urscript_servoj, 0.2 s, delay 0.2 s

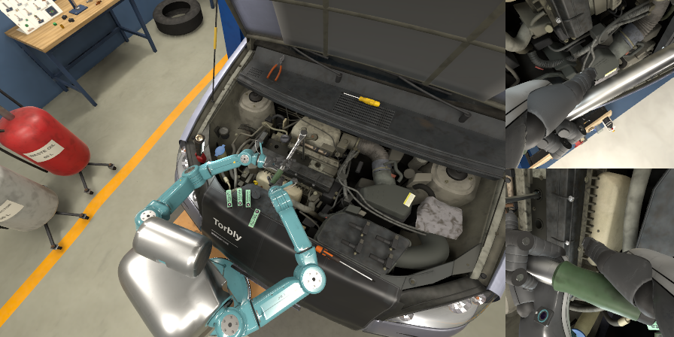R joints 96 23 -72 94 -103 55 -3, 612 70 1038, 37 93 -5, 14 -11 -98, 0, tips 64 96 80, 22 65 96, 5 67 102. L joints 77 22 -49 76 -75 32 -39, 705 -5 1097, 42 -71 56, -20 53 82, 0, tips 64 -96 79, 22 -39 62, 5 -38 56. Torso joints 205. Base. Camera 247 -279 2006, 30 37 -88, 70 -71 -7
servoj([1.6780, 0.4051, -1.2618, 1.6333, -1.7998, 0.9589, -0.0504]) # right
rq_move(255) # right
set_thumb([0.064, 0.096, 0.080]) # right
set_index([0.022, 0.065, 0.096]) # right
set_middle([0.005, 0.067, 0.102]) # right
servoj([1.3417, 0.3791, -0.8639, 1.3253, -1.3145, 0.5618, -0.6799]) # left
rq_move(255) # left
set_thumb([0.064, -0.096, 0.079]) # left
set_index([0.022, -0.039, 0.062]) # left
set_middle([0.005, -0.038, 0.056]) # left
set_torso([0.205])
set_base([0.000, 0.000, 0.0000])

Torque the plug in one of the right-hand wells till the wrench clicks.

servoj([1.6982, 0.3894, -1.2652, 1.6013, -1.7516, 0.9986, -0.1136]) # right
set_thumb([0.063, 0.096, 0.080]) # right
set_index([0.022, 0.066, 0.096]) # right
set_middle([0.005, 0.066, 0.101]) # right
servoj([1.3500, 0.3824, -0.8733, 1.3301, -1.3264, 0.5548, -0.6615]) # left
set_thumb([0.064, -0.096, 0.080]) # left
set_index([0.022, -0.040, 0.058]) # left
set_middle([0.005, -0.043, 0.053]) # left
set_base([0.000, 0.000, 0.0001])
